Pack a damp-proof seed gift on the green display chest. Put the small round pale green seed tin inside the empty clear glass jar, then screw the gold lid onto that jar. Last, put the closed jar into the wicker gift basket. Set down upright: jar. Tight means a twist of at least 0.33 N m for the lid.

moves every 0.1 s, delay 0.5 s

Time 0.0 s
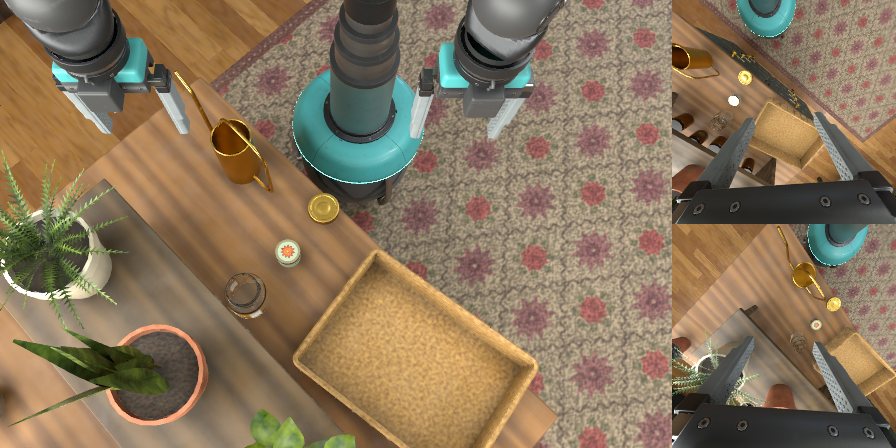C573 R448654330500600501600500501080e428615391 L539651329500600500600500501080e581606379

hold
R504506496499504501500 L497507498498497501500
R509516490496510502500 L493519494494492502500
R515527483494516504500 L489532489490485504500
R519535478492521505500 L485543485487480506500
R522540476491524506500 L483548483485477510500e511504501
R522541475490525506500 L483550483485476515500e512504501
R522540475489526506500e517508479 L483549484487475521500e517511498
R523540475489526505500 L484549485490475527500e524524493
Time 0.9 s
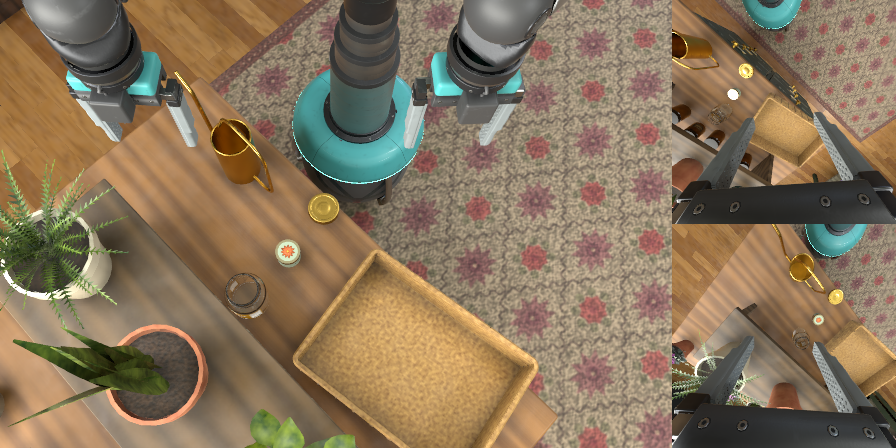C573 R450659327497600497600502491080e429615391 L537657327498600494600502509080e583606379

R523541475490525505500 L486547488495476532500e532537490
R522540476490525506500e532516471 L488543491500478536500e538549490
R520540476490525506500e533524471 L491537493505481538500e537553495
R517542477490524505500 L493533495510484538500
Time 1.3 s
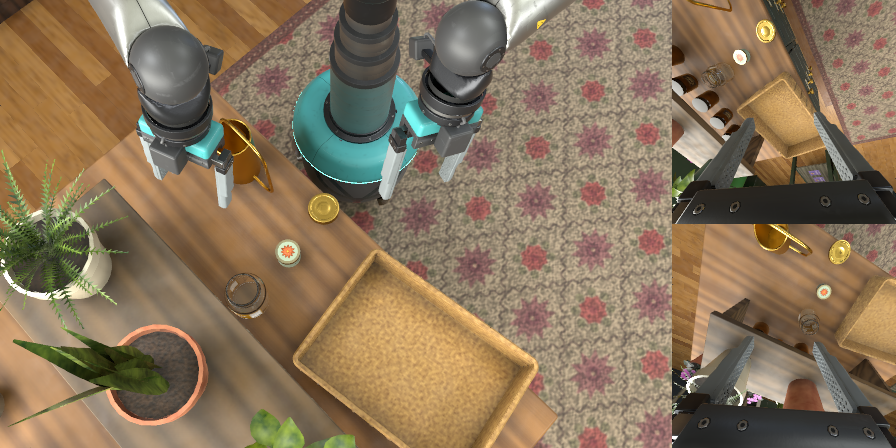C573 R460676317485598487590508456080e433617385 L530677320488595471589524539080e587608379

R510541480492519504500 L496528498515487535500e529557503
R501538483494513503500 L500523499518490531500e526563507
R495533486496509502500e510529490 L502519499519493528500
R494525491497506501500e503524494 L504517501521495527500
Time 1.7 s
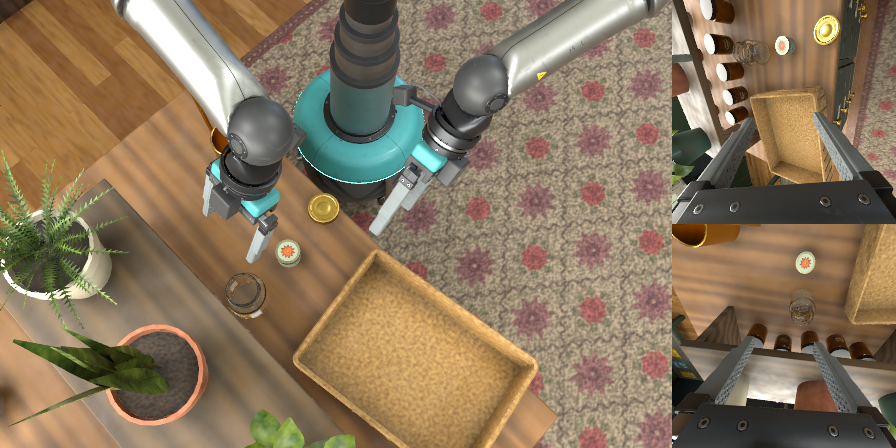C573 R469693307470594482566506425080e445622373 L524697315458580458550559563080e599623376

R495515495 L506515503524496527500
R497507497 L508513505527498526500
R499503499500500500500 L509512506527501524500e492544508
L512511507521502518500e492534508
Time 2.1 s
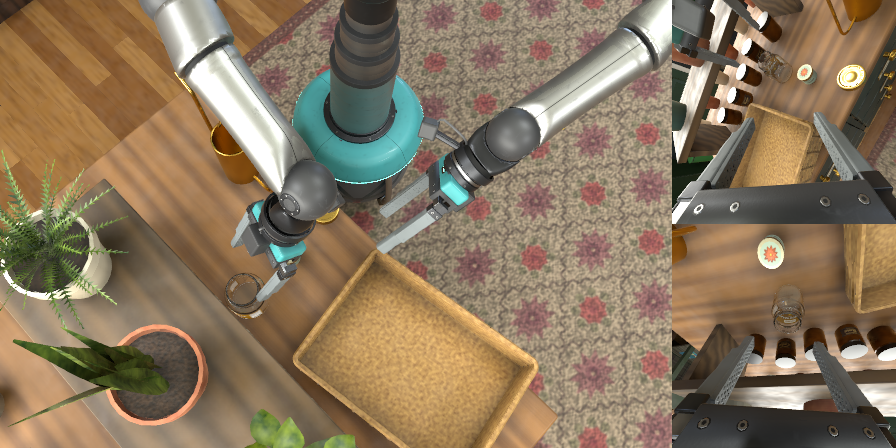C573 R472711299460590481545501411080e458634363 L523708314430561464507556582080e612647377

L515510507514501511500e496523508
L510506505507500505500e498513504
hold
L500500500
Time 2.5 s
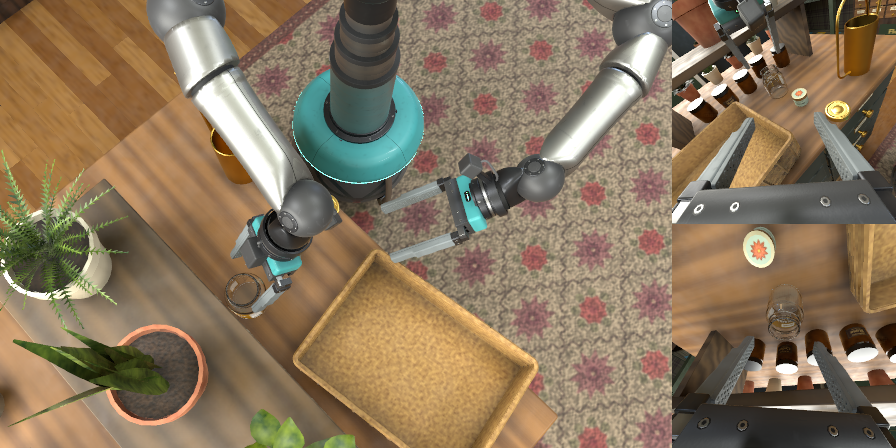C573 R471717297459589481541500409080e459641361 L526714316411541480488521597080e615671382

hold
R499500500
R497508499
R494517497
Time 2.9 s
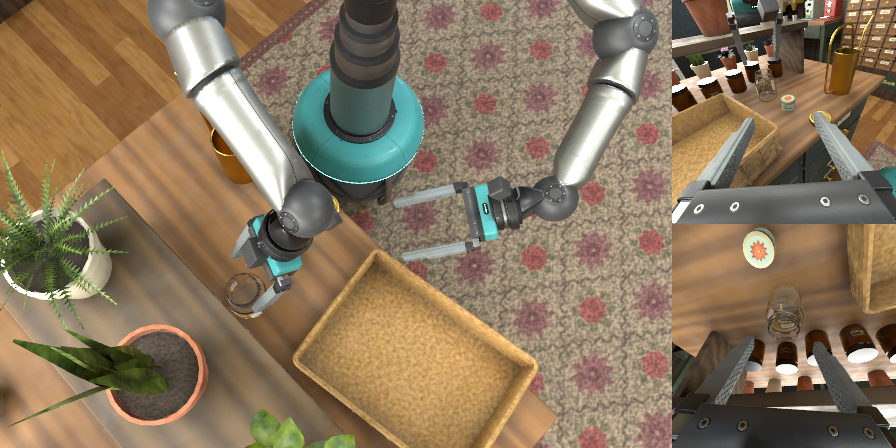C573 R471717297459589481541500409080e459641361 L530718318406531488487502599080e613682385

R493523497
R493523497
R494519498
R496513498500500500460
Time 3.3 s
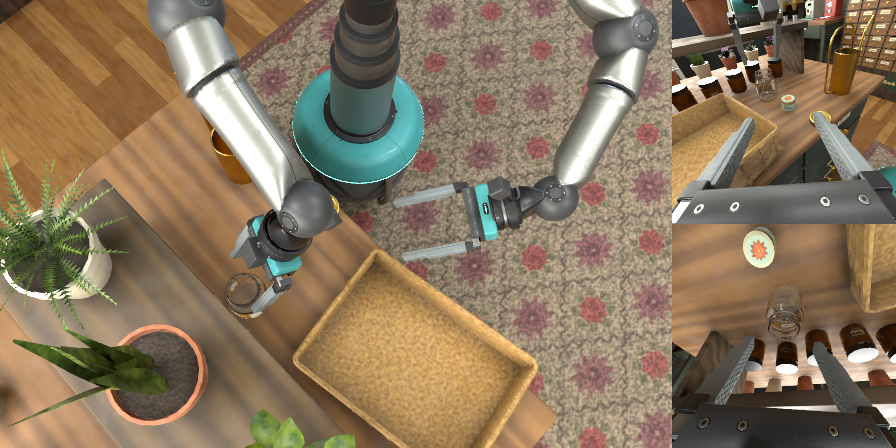C573 R471717297459589481541500409080e459641361 L530718318406531487487502599080e613682385

R498507499500500500460
R499503499500500500460
R499501500500500500460
R500500500500500500460
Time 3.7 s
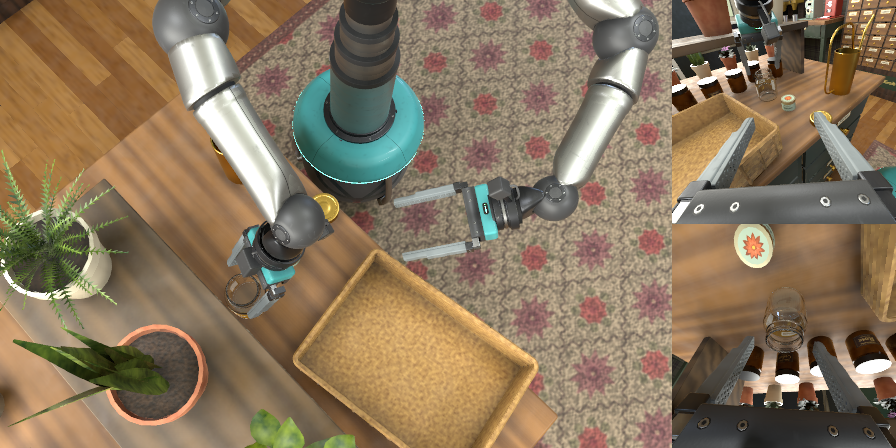C573 R468726296459589482541500409080e459646361 L530718318406531487487502599080e613682385

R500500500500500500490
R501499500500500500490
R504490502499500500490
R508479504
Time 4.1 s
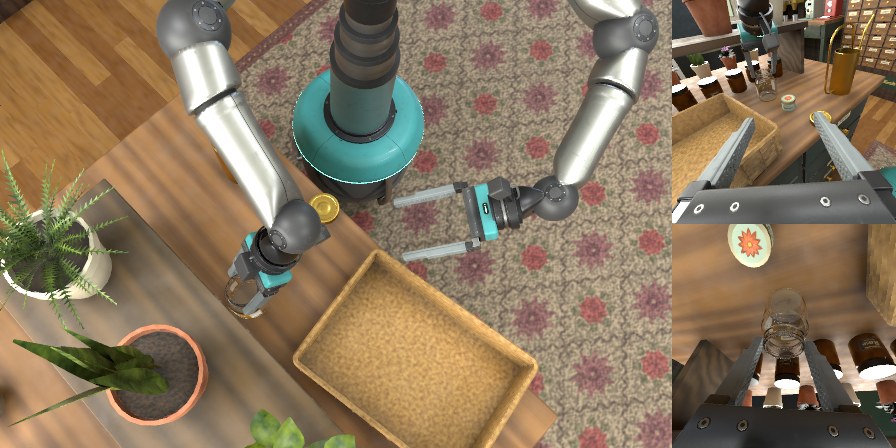C573 R467729295459589482541500409053e460649360 L530718318406531487487502599080e613682385

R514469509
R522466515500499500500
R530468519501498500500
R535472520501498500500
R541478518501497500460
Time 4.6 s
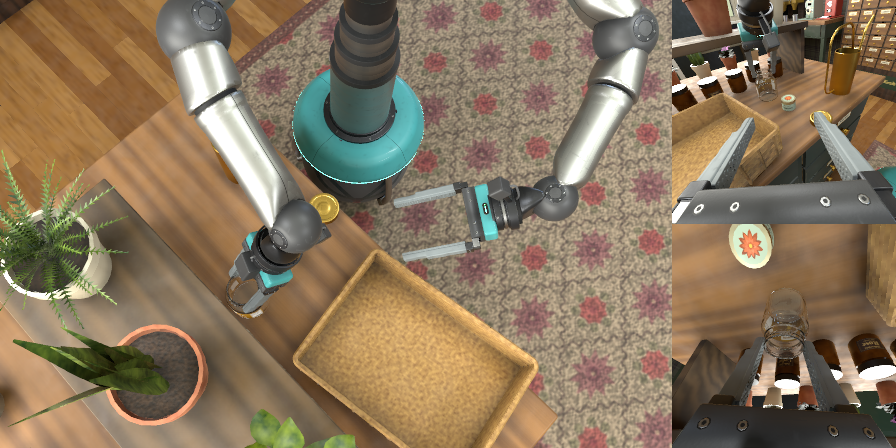C573 R467728295459589481541500409052e460648360 L530718318406531487487502599080e613682385

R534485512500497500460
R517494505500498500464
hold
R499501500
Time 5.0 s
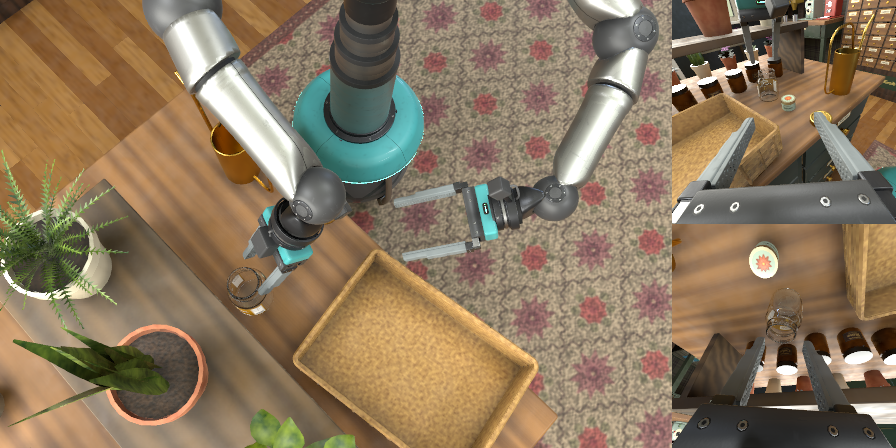C573 R476714301459589480543499410046e459638362 L530718318406531487487502599080e613682385

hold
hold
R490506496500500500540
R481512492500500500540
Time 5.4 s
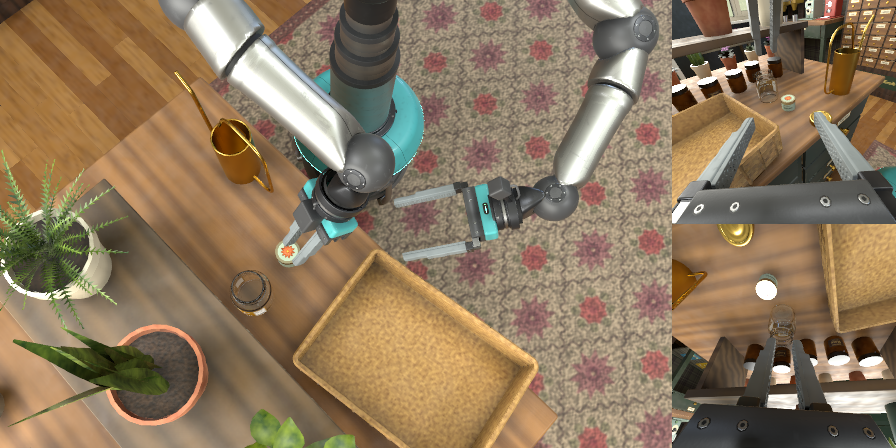C573 R489707306460589478546499411018e464634362 L530718318406531487487502599080e613682385

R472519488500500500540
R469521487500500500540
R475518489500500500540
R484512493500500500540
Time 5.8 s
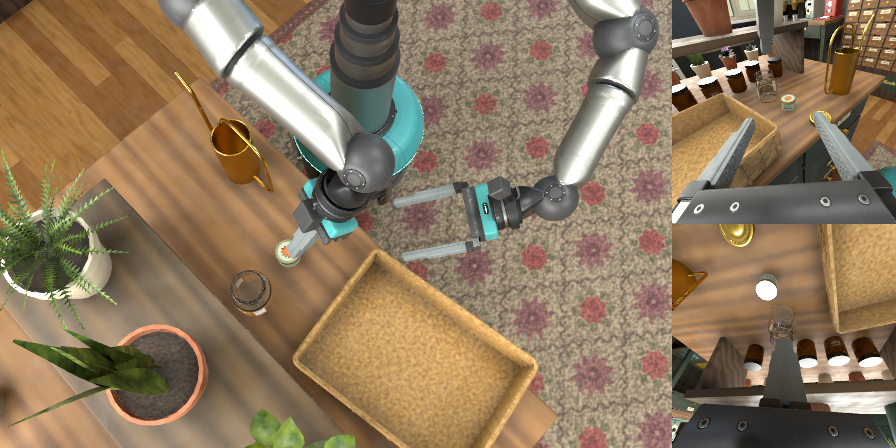C573 R489707306460589479546500411000e464634362 L530718318406531487487502599080e613682385

R493505497500500500540
R498502499500500500537
hold
hold
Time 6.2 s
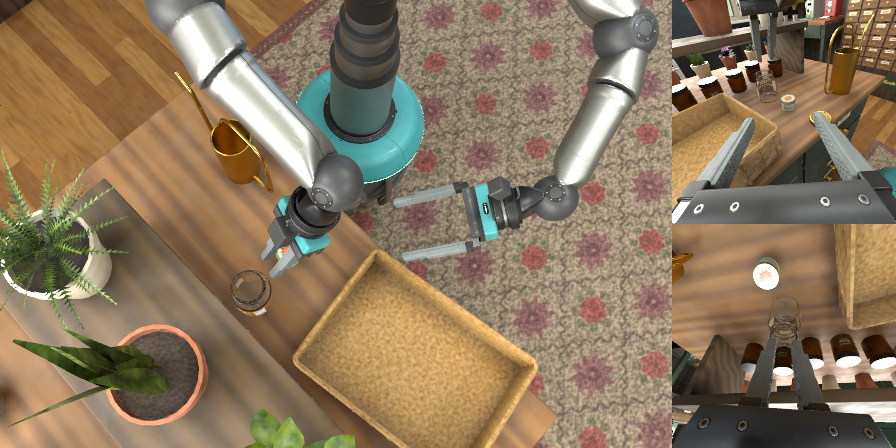C573 R478714302460589479546500411025e459638362 L530718318406531487487502599080e613682385

hold
R496508497
R492516494
R489521493
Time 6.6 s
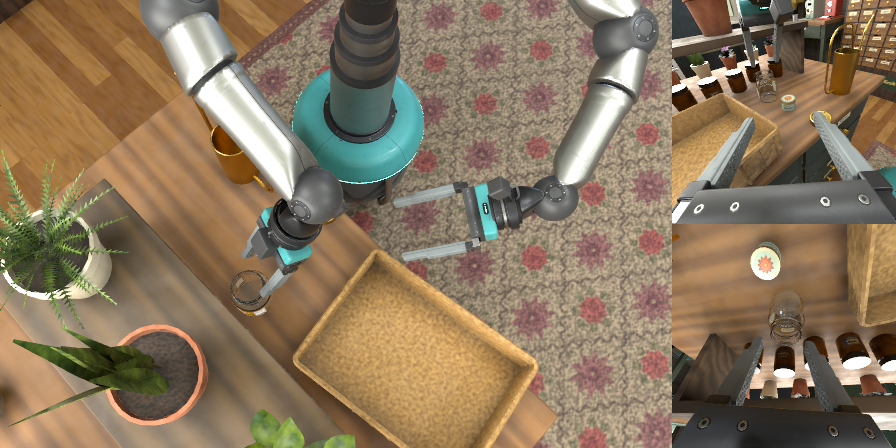C573 R474718300460589479546500411061e458640362 L530718318406531487487502599080e613682385

R490521493
R491517495
R494512496500500500460
R496506498500500500460
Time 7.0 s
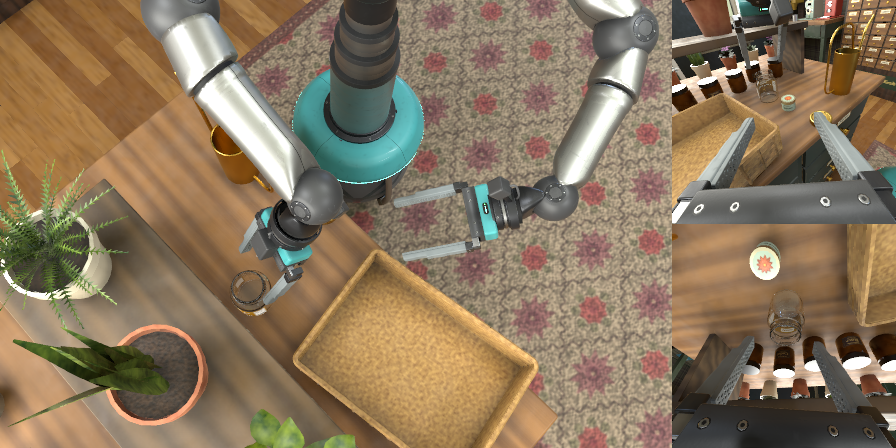C573 R474719299460589479546500411080e458641362 L530718318406531487487502599080e613682385

R499502499500500500460
R500500500500500500460
R501500500500500500460
R500500500500500500490
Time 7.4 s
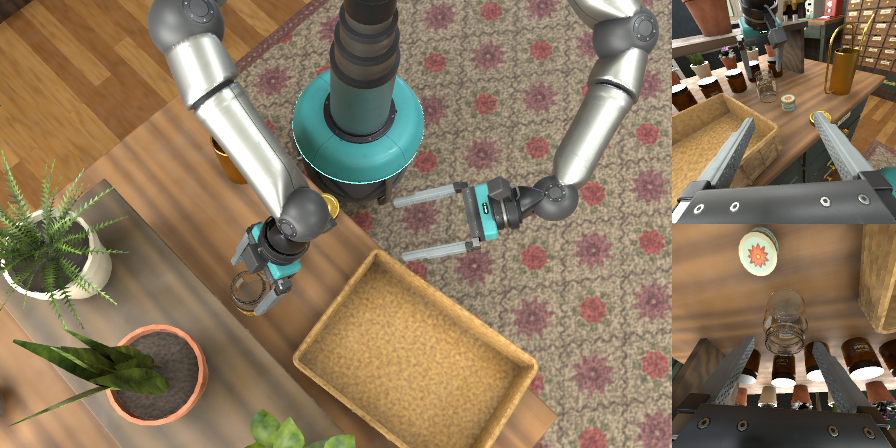C573 R470727297460589479546500411080e458647361 L530718318406531487487502599080e613682385

R501498500500500500490
R503489501500500500490
R505477503
R509468505
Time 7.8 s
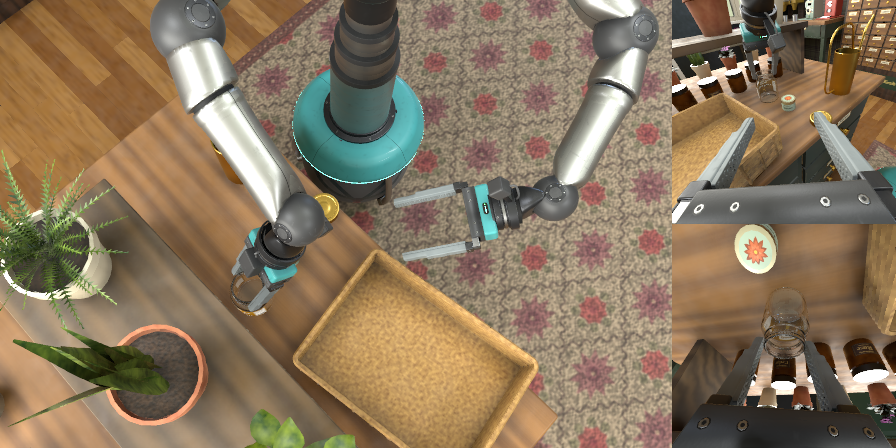C573 R469729296460589479546500411053e458648361 L530718318406531487487502599080e613682385

R514466507
R526470511500499500500
R537476516
R543482519500498500500
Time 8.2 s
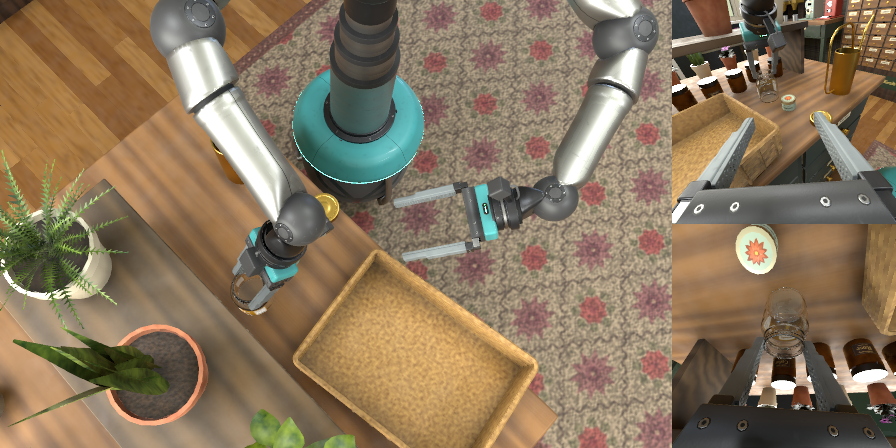C573 R469728296460589479546500411052e458647361 L530718318406531487487502599080e613682385

R546484519500498500500e524486499
R547485518500497500500
R547484517500496500500
R545490517500495500500
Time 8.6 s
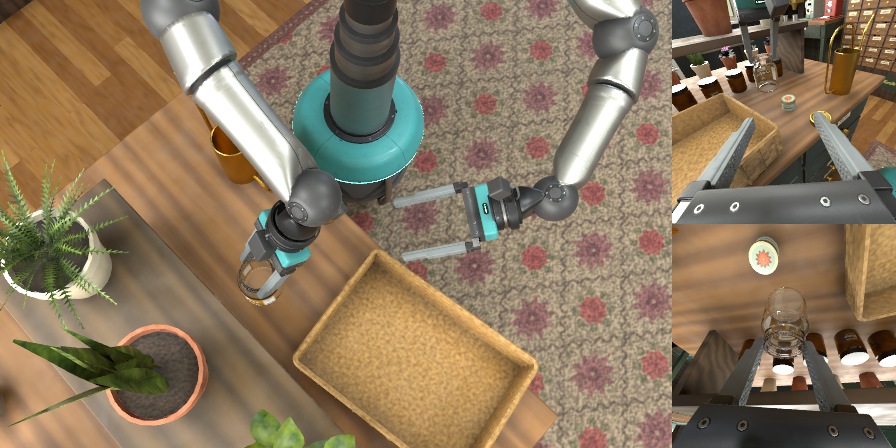C573 R476714299460589479547500412052e458639362 L530718318406531487487502599080e613682385

R542496516500495500500
R532500512500496500500
R520501508500497500500
R509501503
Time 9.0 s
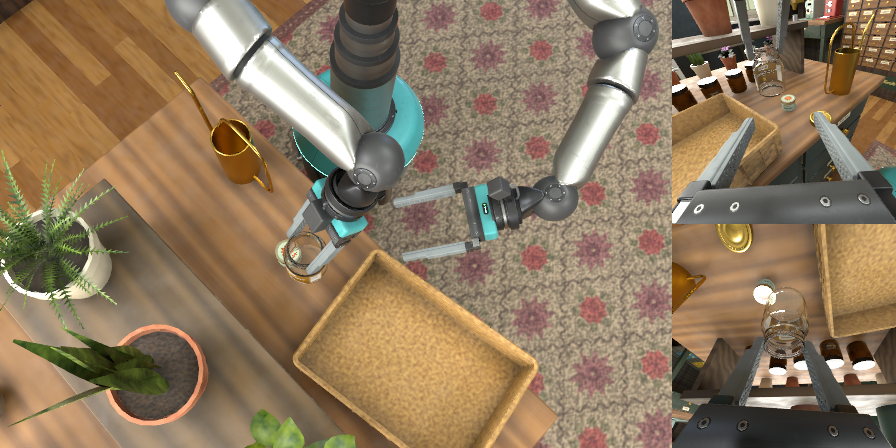C573 R495707307461589477550500413052e468633362 L530718318406531487487502599080e613682385

hold
hold
hold
L490498497
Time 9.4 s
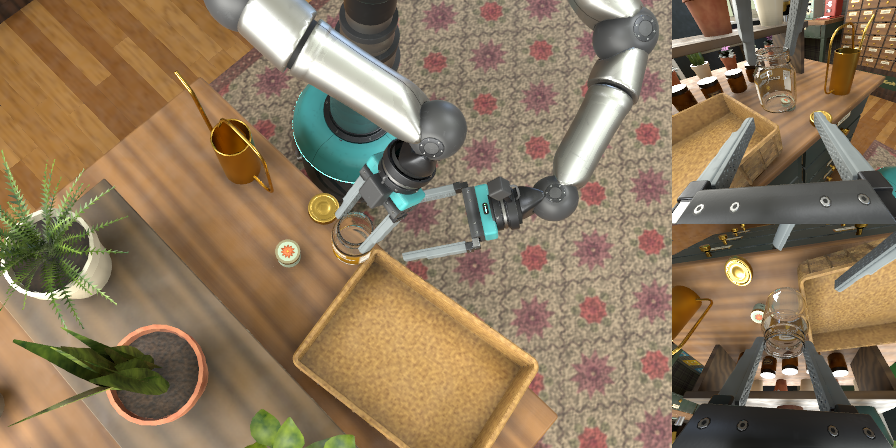C573 R512704314462589475555500417052e478632362 L530718318406531487487502599080e613682385

L480495493e488506492
L474495492
L474496494
L476497495
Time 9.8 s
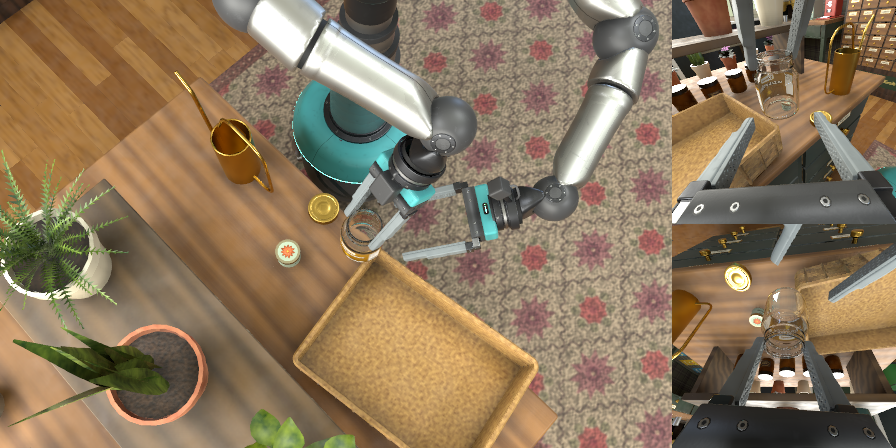C573 R514705315462589474556500417052e480632362 L530718318406531487487502599080e613682385

L477499496
L480500497
L484500498500500500460
L492500499500500500460
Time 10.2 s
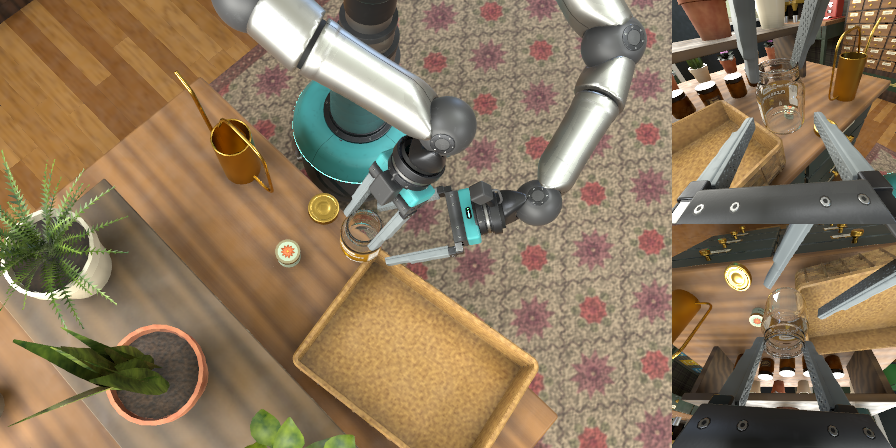C573 R514705315462589474556500417052e479632362 L522716315406531488488502599080e609684382

L498500500500500500460
L500500500500500500460
R500500501500500500518 L500499500500500500490
L500500500500499500490
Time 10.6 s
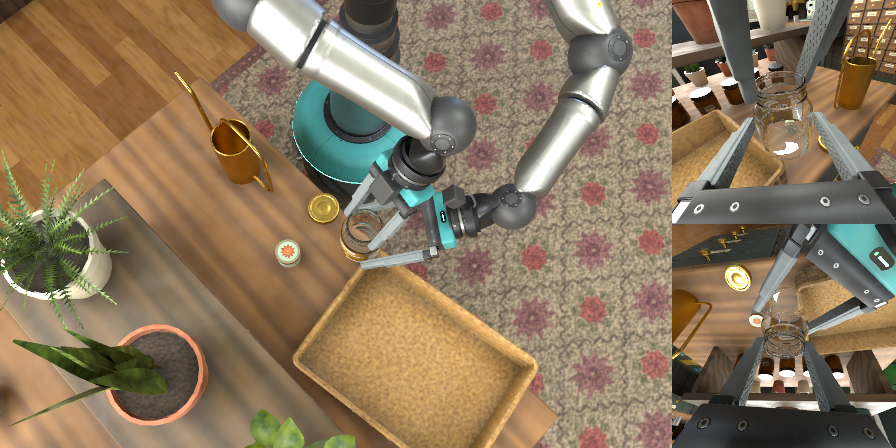C573 R514705315462589474556500417052e479632362 L513716314406531488488502599080e604685378

L500499500500499500490
hold
L500499499500500500500
hold
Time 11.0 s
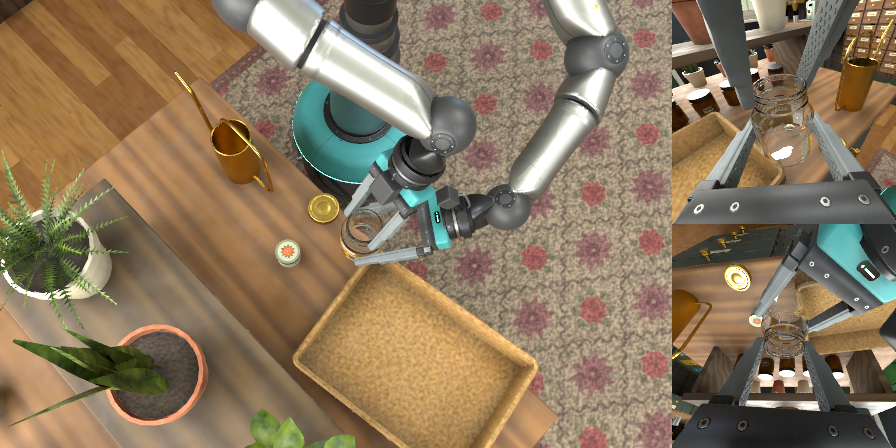C573 R514705315462589474556500417052e479632362 L511716314406531488488502599069e602685378

R500500500
hold
R500498500
R501488501
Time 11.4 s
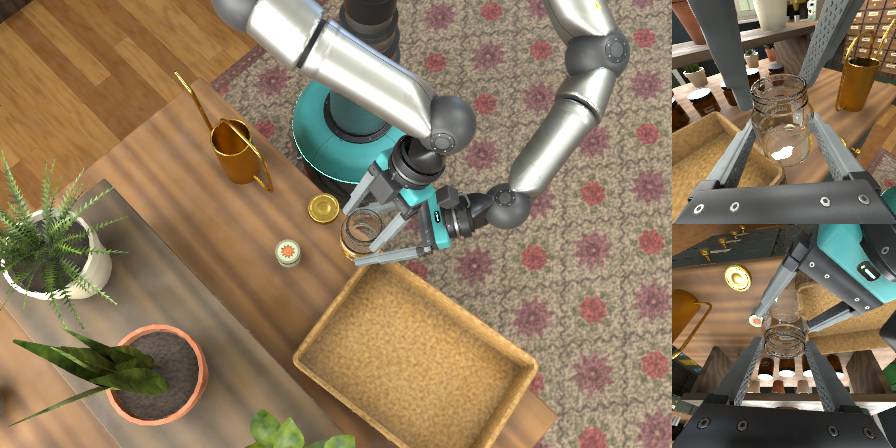C573 R514705315463589474557500418063e479632362 L511716314406531487487502599069e603685378

R500475501500502499500
R492466500500509498500
R483463498500517496500
R475474496500525494500
R470488495499530493496
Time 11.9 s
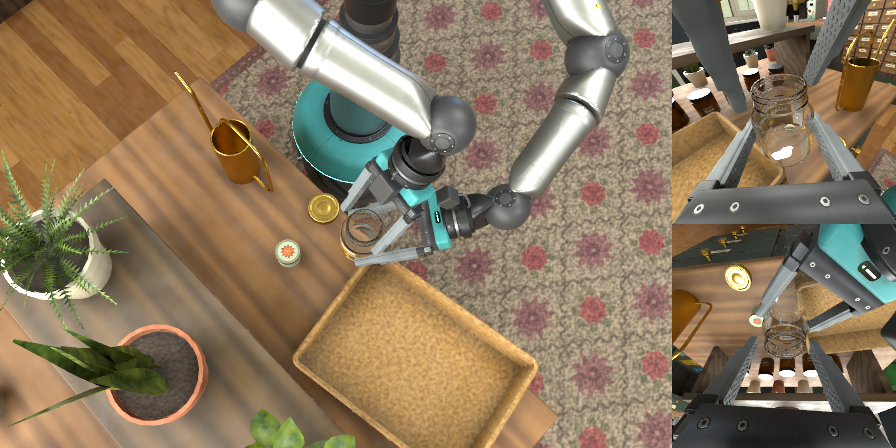C573 R514705315462589474557500417070e479632362 L511716313406531487487502599068e602685378

R469502495499533493500
R471512496499533493500
R474522498499532493500
R475528499499532493500
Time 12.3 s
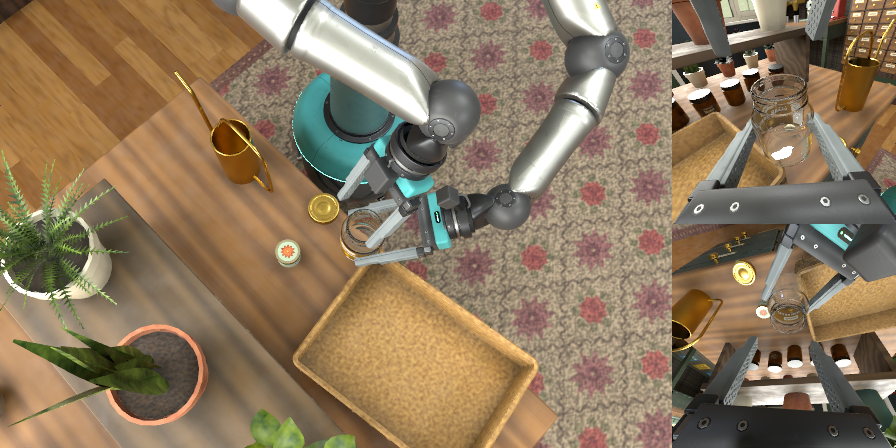C573 R511692315462590479545498411070e477627364 L511716313406531487487502599068e602685378

R476534499500532493500e484517497
R478539500500532493500
R483544500499528494500
R488549501499523495500
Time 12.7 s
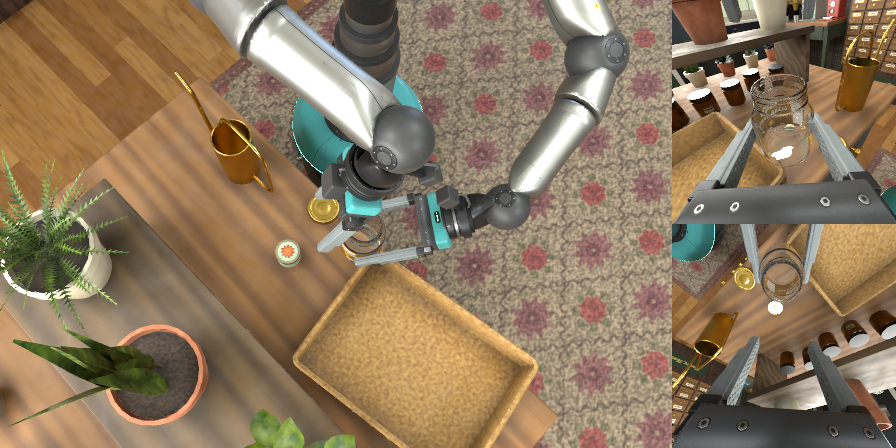C573 R499691313466594495500495400066e471629363 L511716313406531487487502599068e602685378

R493550502499518496500
R496547503499514497500
R497535502499509498500
R499522501499505499500
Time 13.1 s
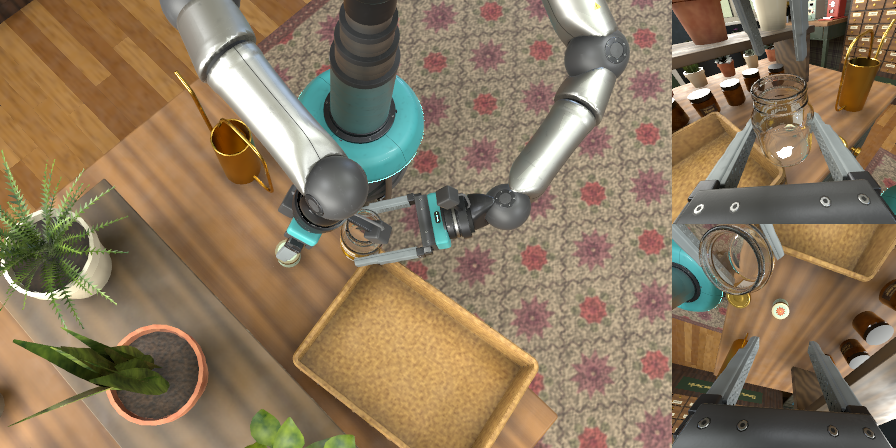C573 R488705312476597509453497412066e464636362 L511716313406531487487502599068e602685378

R500509500
R500503500
hold
hold
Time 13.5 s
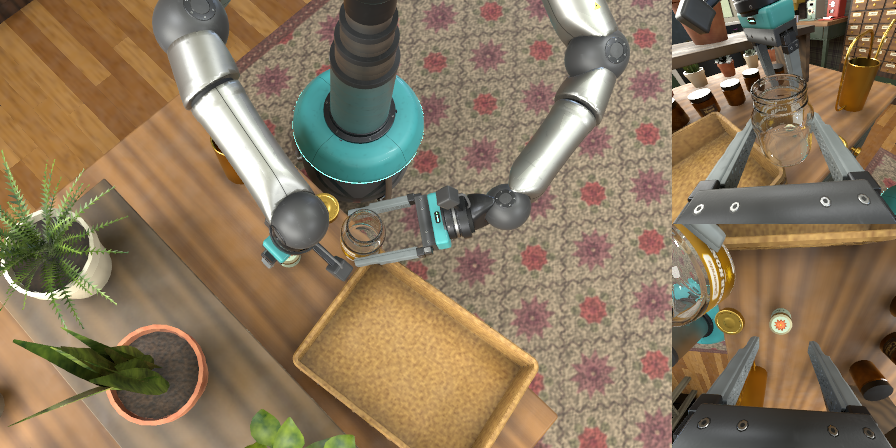C573 R485726313485598514429500429066e459648361 L511716313406531487487502599068e602685378

R500509502
R499518504
R499523505
R499522505
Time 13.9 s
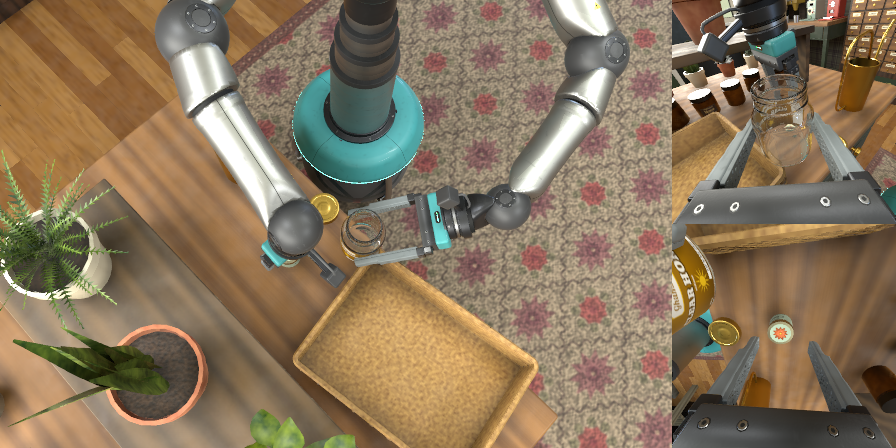C573 R484732313487598514426500433066e459651360 L511716313406531487487502599068e602685378

R500518504
R499513503500500500460
R500507501500500500460
R500503501500500500460
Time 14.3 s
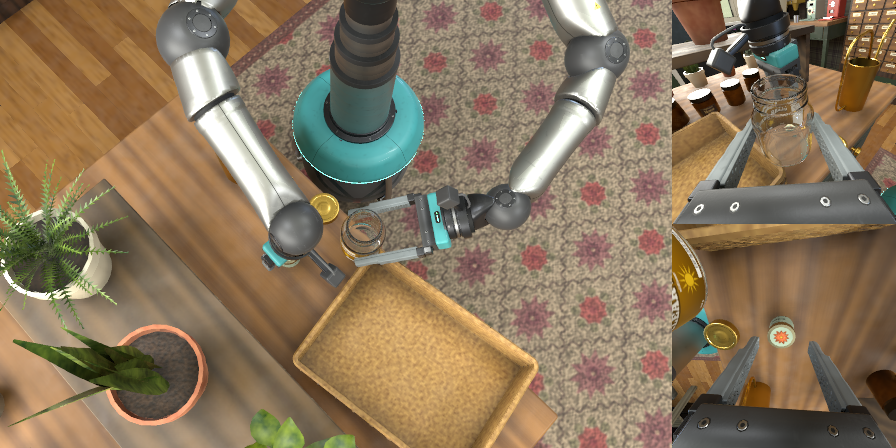C573 R484736314487598514426500432066e459653360 L511716313406531487487502599068e602685378

R500500500500500500460
R500499500500500500460
R500499500500500500490
R501498500500500500490 L500500500500500499500
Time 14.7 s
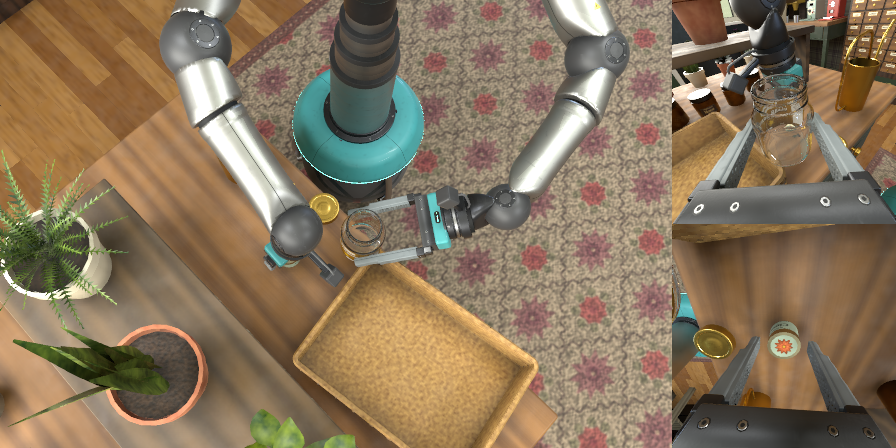C573 R484743316487598514426500432059e459657361 L511716313406531487487502599068e602685378

R501488499500500500490 L500500500499500495500
R502475499500500499500 L500499501499501490500
R501460498498497496500 L501498501499502485500
R500452497495492493500 L501498501499502481500
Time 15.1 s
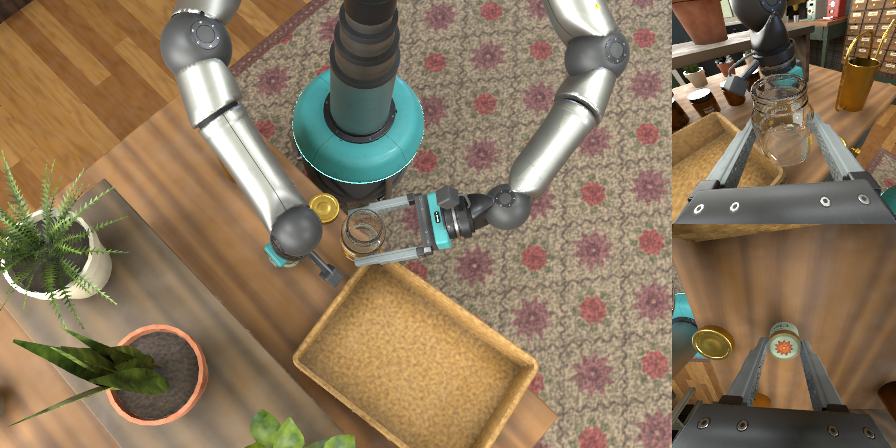C573 R484744316487598514426500432043e459657361 L511716313406531487487502599068e602685378

R500448497491485488500e463466517 L502498500498502479500
R500449498488480483500 L502497501498502479500
R499450498486478480500 L502497501499502480500e489463486
R498450498485478480500 L502497500499501480500
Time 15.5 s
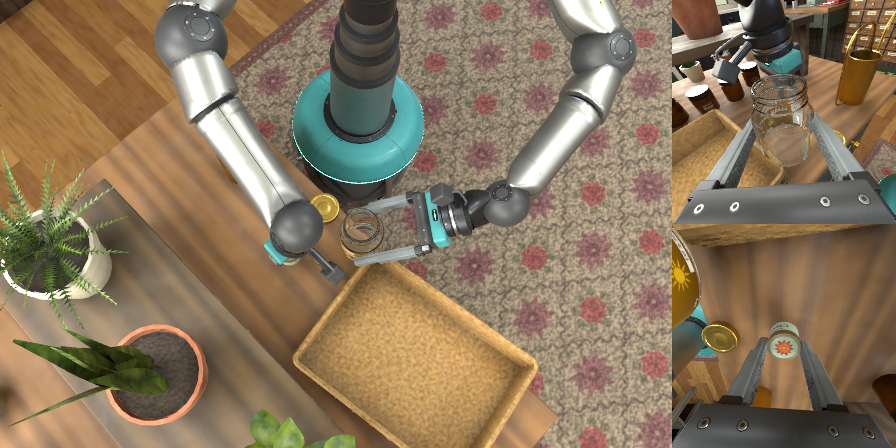C573 R484736316488598513427500432043e458654361 L511716314409540488489504599068e603682376

R499450498486478480500 L503497500498501479500
R500450499486477480500 L504497500498502479500
R500454501486477480500 L504496500498502479500
R501461503485478481500 L504496500498501480500
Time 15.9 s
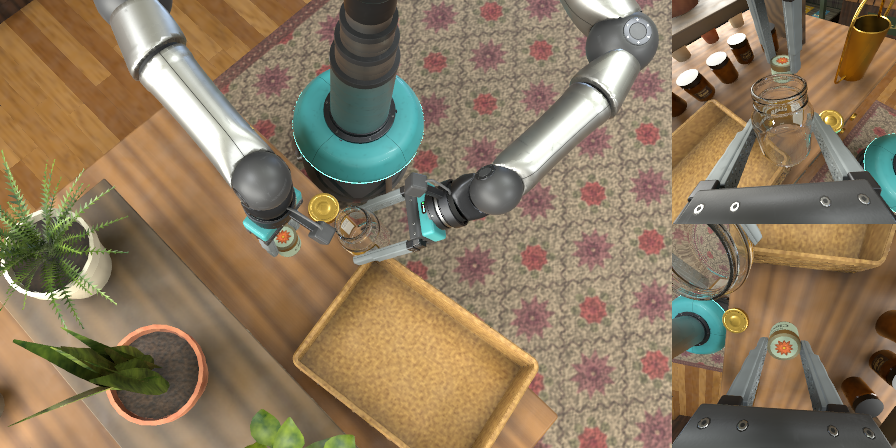C573 R484715314507600497445502417043e443641367 L512715314425565489493509599069e602667371

R505485507485478481500 L504496500499501482500
R510510511486478482500 L503496500499501484500
R516524510490483486500 L502497499499501488500
R521525507493490491500 L501498500499501493500
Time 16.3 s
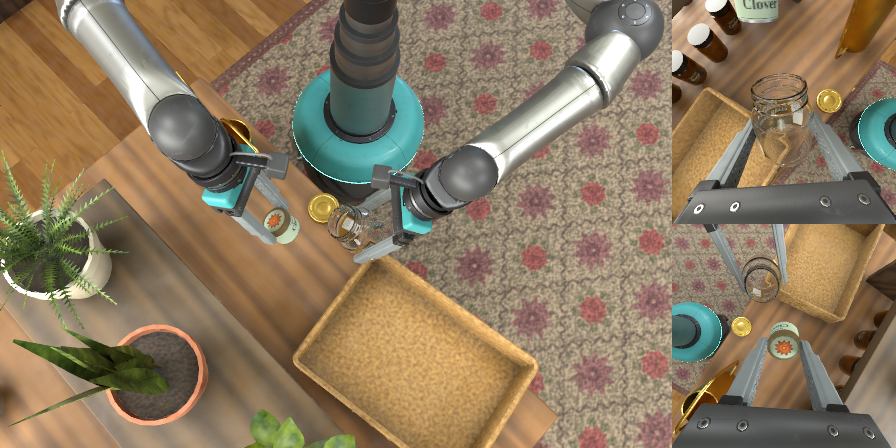C573 R484693314539591484475494403043e426640380 L514714314448585489499513599069e595653365

R521519502497495495500 L502499500500501497500
R516512500
R508505499 L499499500
R503502500 Le499496501
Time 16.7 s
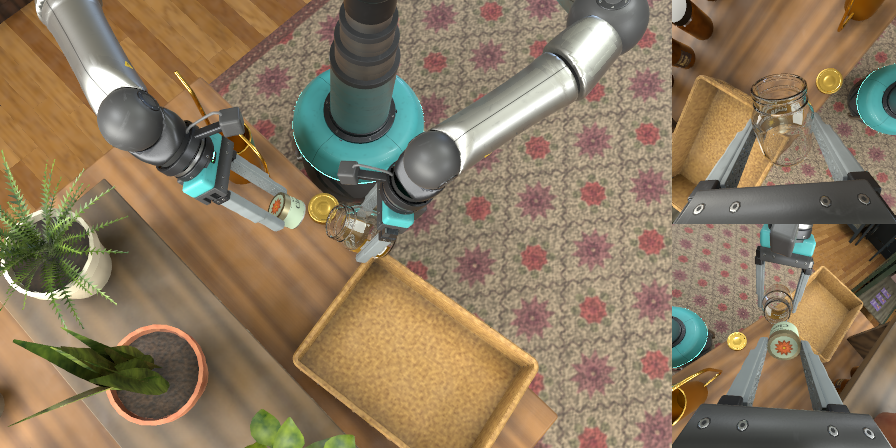C573 R487689317567572484501477403043e417647387 L515712314472595487504514599069e585644362

Re500497500 Le499495501
hold
hold
R504503500
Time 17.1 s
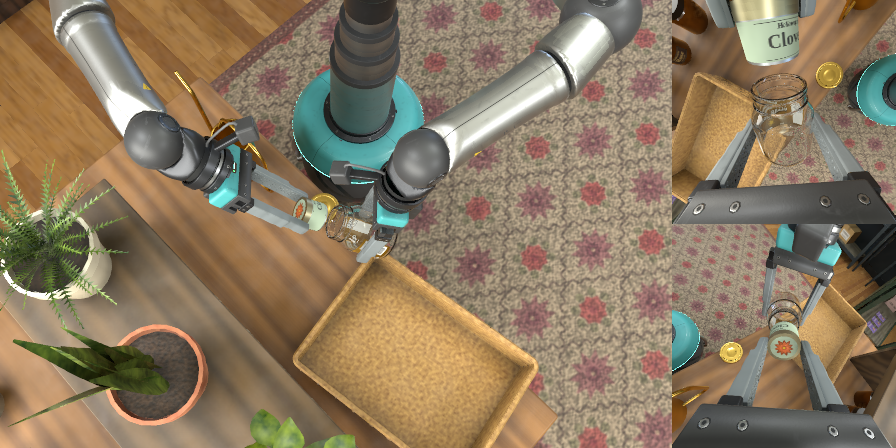C573 R494696318573567486506473404043e418653386 L515712314476596487505514599069e582643362

R509506500
R511507499
R510506499499500500500
R510506499
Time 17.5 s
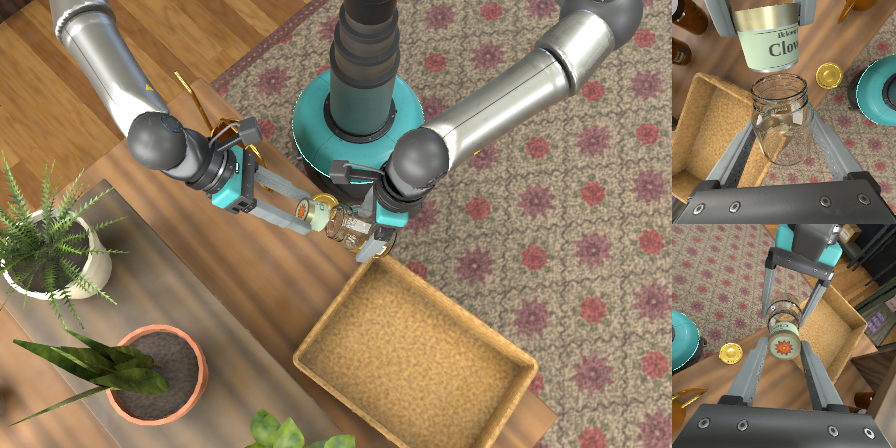C573 R495696318573567485506473404043e418653386 L515712314476596487505514599068e582641362

R510506499
R510506499
R508506499
R505503500
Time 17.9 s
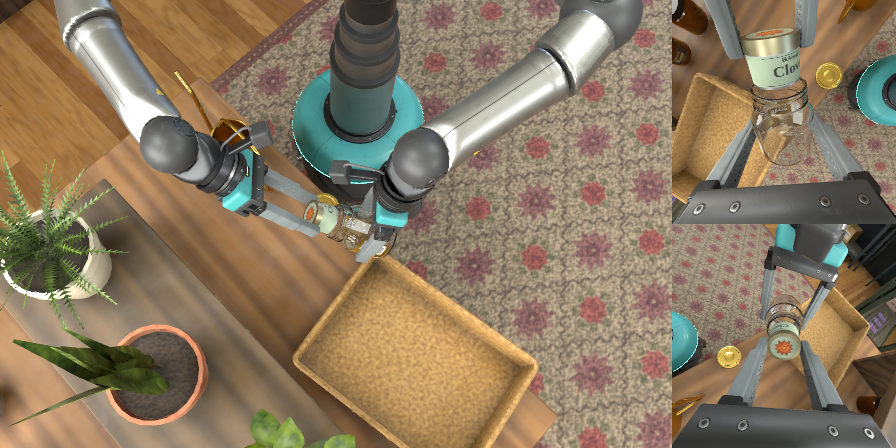C573 R498699317573567485506473404043e419653385 L515712314476596487505514599068e581641362

R502501500500500500515
hold
hold
hold
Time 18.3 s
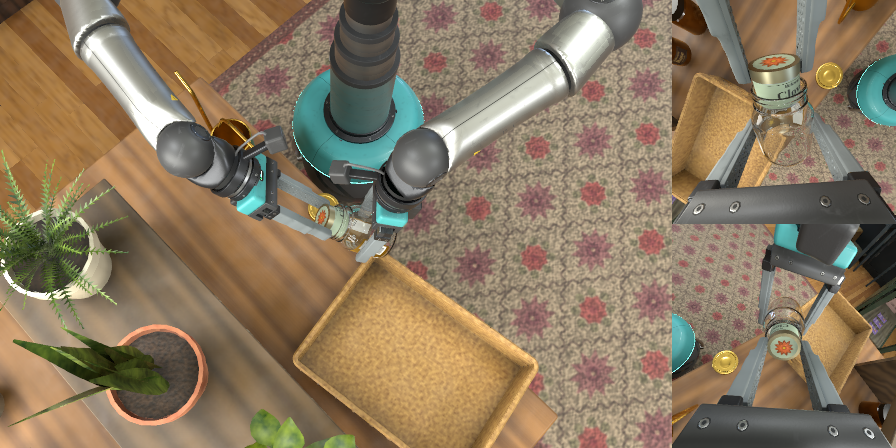C573 R502701317573567485506472404043e421654383 L515712314476596487505514599068e581641362

R498498500500500500508
R489493501
R481487503500499501515 L500500500500500501500
R477481509500491504500 L499500500500499506500
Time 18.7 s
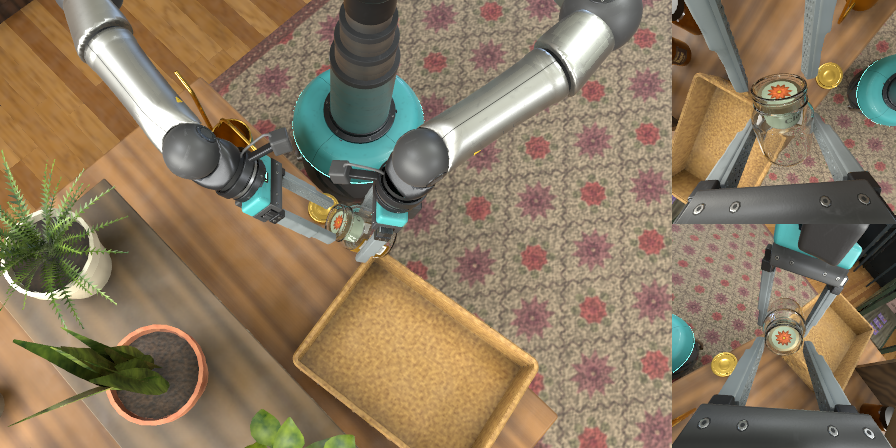C573 R503702317573567485506472404057e422655382 L515712314476596487505514599068e581641362

R480478514500481508500 L498501500501499511500
R490480517499475511500 L498503500501499516500
R499485518499471512500 L497503501502499519500
R503489518498470513500e524483479 L497503500502498520500
